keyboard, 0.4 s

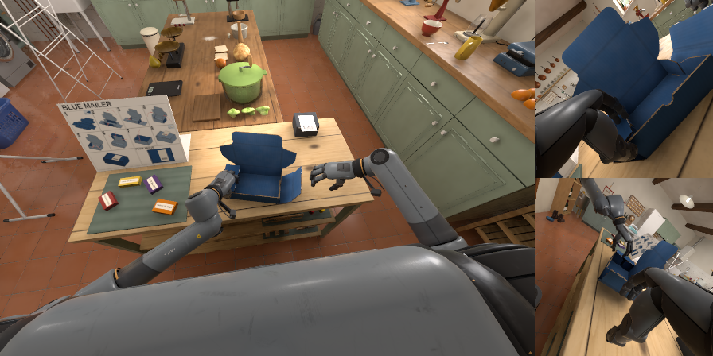R 213 607 338, -23 97 5, -95 -24 22, 62, tips 17 4 124, 27 80 125, 6 83 125, -16 82 121. L -145 638 340, -1 96 26, -30 25 -92, 47, tips 16 -15 124, 26 -78 125, 6 -79 124, -15 -79 121. Head -8 59. Camera 1493, 0 86 52, 100 0 0

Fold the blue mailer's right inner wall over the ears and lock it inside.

R> a10 f9 w2 x17 thumb 0 10 -1 index -2 -10 -1 middle 0 -4 -1 L> x3
